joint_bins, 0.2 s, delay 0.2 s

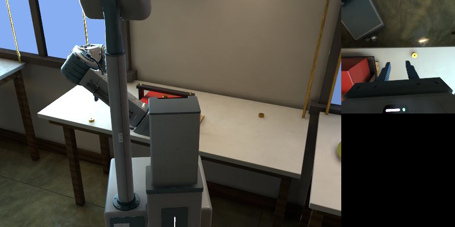R joints -75 54 -73 94 53 74 14, 516 280 145, -1 0 -100, 37 93 0, 42. Torso joints 420. Base. Camera -1002 67 939, 86 -6 -50, -7 -100 0

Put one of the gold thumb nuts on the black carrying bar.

142 136 148 108 126 123 70 96 128 128 128 128
